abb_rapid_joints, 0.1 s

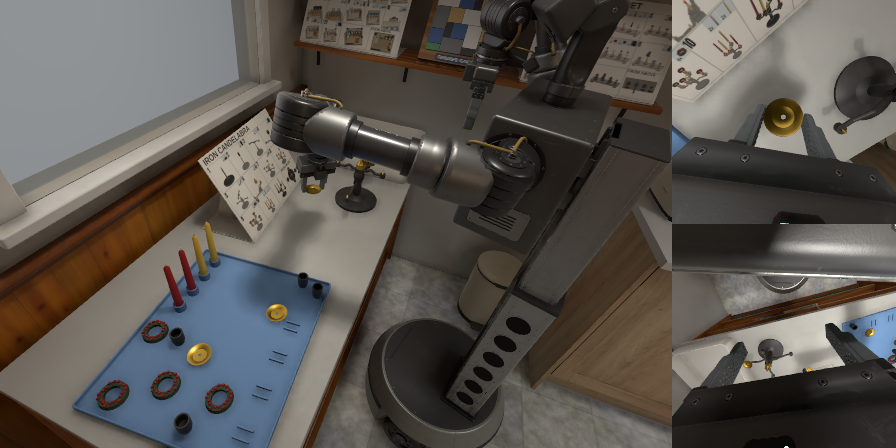R joints 153 3 -84 124 -47 53 -138, 210 14 462, 0 0 -100, -26 97 0, 110. L joints 98 26 -109 99 -63 -4 -48, 578 160 152, 21 -13 -97, -51 -86 1, 52. Torso joints 764. Base. Camera 0 866 766, 43 -64 -64, -79 -61 8
T_ROB_R: MoveAbsJ [153.4,3.3,-83.8,124.1,-46.6,52.6,-138.3], vmax, fine, tool0;
T_ROB_R: g_MoveTo 110.0;
T_ROB_L: MoveAbsJ [98.2,26.1,-108.6,98.9,-63.3,-4.4,-47.9], vmax, fine, tool0;
T_ROB_L: g_MoveTo 51.6;
Set_torso [763.9];
Set_base [0.0,0.0,0.0];

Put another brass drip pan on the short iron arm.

T_ROB_R: MoveAbsJ [153.4,3.4,-83.8,124.1,-46.6,52.6,-138.2], vmax, fine, tool0;
T_ROB_L: MoveAbsJ [98.9,18.2,-106.7,93.1,-65.2,-2.3,-45.3], vmax, fine, tool0;
T_ROB_L: g_MoveTo 42.4;
